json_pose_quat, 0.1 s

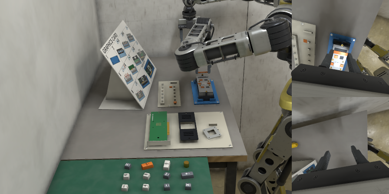R 560 -214 121, 0 0 -100, -88 -48 0, 67. L 385 23 78, 0 0 -100, -88 -47 0, 43. Base. Camera -186 1391 722, 48 -75 -46, -86 -51 -7
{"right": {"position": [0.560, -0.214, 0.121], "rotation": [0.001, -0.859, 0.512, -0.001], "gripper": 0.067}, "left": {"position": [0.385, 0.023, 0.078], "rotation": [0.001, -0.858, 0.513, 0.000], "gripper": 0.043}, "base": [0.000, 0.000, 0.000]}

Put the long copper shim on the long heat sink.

{"right": {"rotation": [0.002, -0.859, 0.512, 0.000]}, "left": {"position": [0.385, 0.024, 0.072], "gripper": 0.033}}
